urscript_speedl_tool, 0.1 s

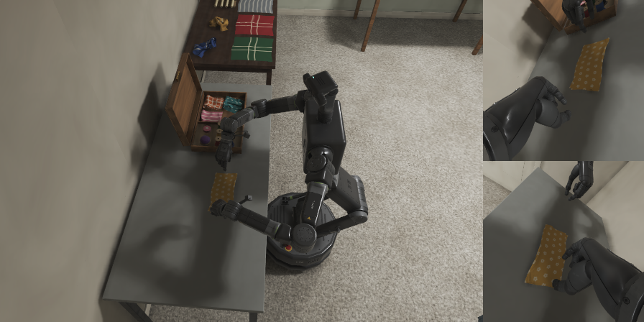R -99 1412 1096, 1 100 1, -31 1 -95, 32, tips 15 14 124, 15 79 125, 6 44 74, -10 40 66, -21 39 59. L -109 1403 791, 0 100 0, 61 0 -79, 5, tips 15 -32 124, 16 -61 125, 7 -44 74, -9 -41 66, -21 -39 60. Base. Camera 2336, -1 78 62, 100 2 0

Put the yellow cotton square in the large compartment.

speedl(in_tool([0.007, 0.130, 0.043, 0.02, 0.01, -0.28]), a=5) # right
rq_move(170) # right
set_thumb([0.000, 0.000, 0.000]) # right
set_index([0.000, 0.000, 0.000]) # right
set_middle([0.000, 0.000, 0.000]) # right
set_ring([0.000, 0.000, 0.000]) # right
set_little([0.000, 0.000, 0.000]) # right
speedl(in_tool([-0.009, 0.014, 0.003, 0.00, 0.00, 0.00]), a=5) # left
rq_move(240) # left
set_thumb([0.000, 0.000, 0.000]) # left
set_index([0.000, 0.000, 0.000]) # left
set_middle([0.000, 0.000, 0.000]) # left
set_ring([0.000, 0.000, 0.000]) # left
set_little([0.000, 0.000, 0.000]) # left
set_base([0.000, 0.000, 0.00])
